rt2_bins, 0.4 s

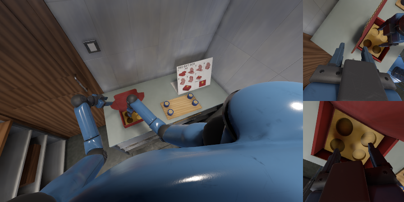R 531 -14 91, 12 9 -99, 64 -77 1, 80. L 602 137 247, 37 -47 -80, -88 -46 -13, 50. Base. Camera 96 -24 897, 50 -19 -84, -35 -94 0

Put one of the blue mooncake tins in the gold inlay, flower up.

0 127 62 135 134 117 96 50 128 128 128 128 128 128 120 128 128 128
